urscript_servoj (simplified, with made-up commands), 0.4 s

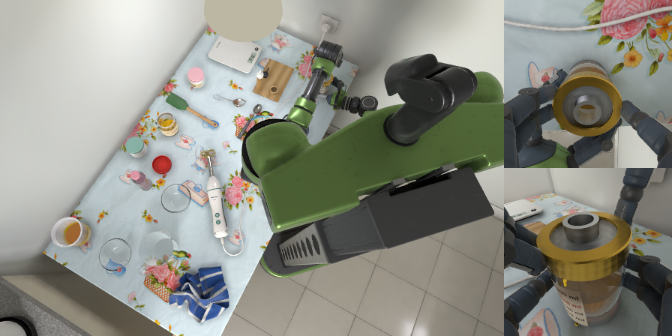R joints 21 -15 100 75 -72 13, 536 -217 52, 93 16 -34, 17 -99 0, 64, tips 0 -40 145, 12 41 146, -12 40 146. L joints -42 31 76 9 -67 167, 545 -215 103, 0 -1 -100, 58 -81 0, 63, tips 0 41 145, 12 -39 146, -12 -39 146. Torso joints 584. Base. Camera -118 350 1264, 28 -11 -95, -28 -96 3
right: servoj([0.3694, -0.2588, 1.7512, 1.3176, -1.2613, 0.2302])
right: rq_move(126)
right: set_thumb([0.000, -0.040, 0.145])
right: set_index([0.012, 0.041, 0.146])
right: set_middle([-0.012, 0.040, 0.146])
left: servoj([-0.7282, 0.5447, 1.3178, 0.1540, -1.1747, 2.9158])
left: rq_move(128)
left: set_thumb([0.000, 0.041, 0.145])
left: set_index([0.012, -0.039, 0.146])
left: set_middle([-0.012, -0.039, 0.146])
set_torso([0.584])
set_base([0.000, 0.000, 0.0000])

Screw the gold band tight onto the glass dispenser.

right: servoj([0.3704, -0.2568, 1.7475, 1.3190, -1.2634, 0.2310])
right: rq_move(155)
right: set_thumb([0.000, -0.001, 0.132])
right: set_index([0.012, 0.009, 0.139])
right: set_middle([-0.012, 0.009, 0.139])
left: servoj([-0.6745, 0.5944, 1.2317, 0.4806, -1.3151, 2.3681])
left: rq_move(158)
left: set_thumb([0.000, 0.001, 0.132])
left: set_index([0.012, -0.007, 0.138])
left: set_middle([-0.012, -0.006, 0.138])
set_base([0.000, 0.000, -0.0001])
